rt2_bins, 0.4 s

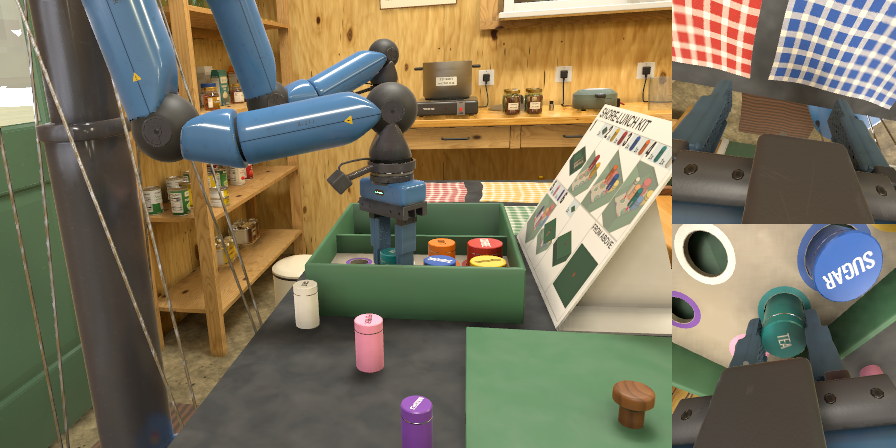R 465 -146 72, -1 0 -100, 76 -65 0, 39. L 387 468 156, 0 0 -100, 0 -100 0, 94. Base. Camera 550 -953 357, -20 94 -27, 98 19 -5

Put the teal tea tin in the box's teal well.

0 128 128 120 128 128 128 165 128 128 128 128 128 128 0 128 128 128
